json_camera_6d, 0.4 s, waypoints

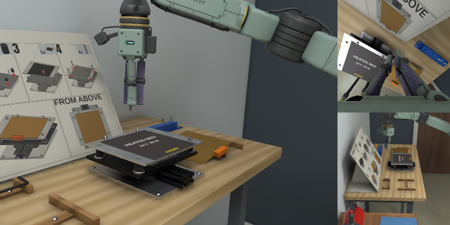R -80 -33 740, -4 97 22, 10 -21 97, 6. Base. Camera 259, 5 -98 -21
{"arm": {"position": [-0.080, -0.033, 0.740], "rotation": [-0.994, -0.065, 0.087, 0.099, -0.213, 0.972], "gripper": 0.006}, "base": [0.000, 0.000, 0.000]}

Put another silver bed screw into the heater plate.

{"arm": {"position": [-0.113, -0.011, 0.632], "rotation": [-0.938, 0.034, -0.346, -0.345, -0.214, 0.914], "gripper": 0.004}, "base": [0.000, 0.000, 0.000]}
